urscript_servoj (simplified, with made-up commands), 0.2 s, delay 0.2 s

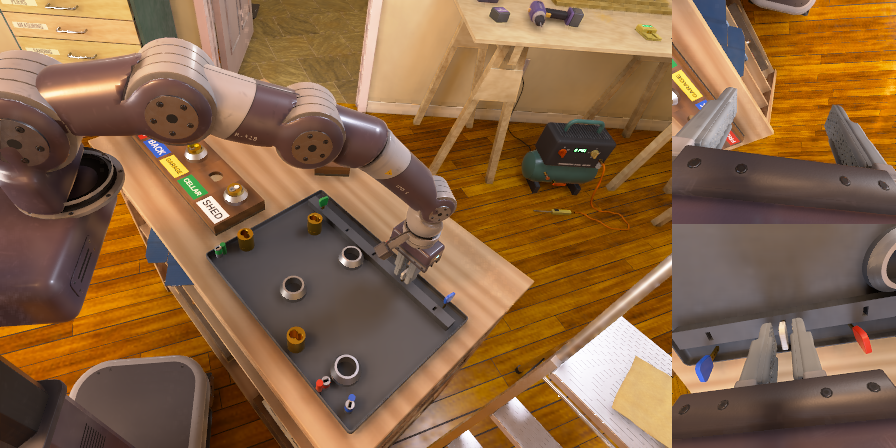R joints 86 83 14 36 0 46 -32, 97 -720 852, 0 0 -100, 81 58 0, 19. L joints -24 11 23 117 0 30 24, 345 58 1100, 0 0 -100, 0 100 0, 94. Torso joints 850. Base. Camera -358 -466 1555, 64 -13 -76, -11 -99 7
right: servoj([1.5029, 1.4475, 0.2484, 0.6354, 0.0043, 0.8114, -0.5563])
right: rq_move(203)
left: servoj([-0.4218, 0.1949, 0.3938, 2.0352, 0.0021, 0.5166, 0.4198])
left: rq_move(0)
set_torso([0.850])
set_base([0.000, 0.000, 0.0000])

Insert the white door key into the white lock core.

right: servoj([1.5031, 1.4528, 0.2440, 0.6307, 0.0038, 0.8161, -0.5562])
right: rq_move(254)
left: servoj([-0.4223, 0.1951, 0.3937, 2.0349, 0.0017, 0.5168, 0.4206])
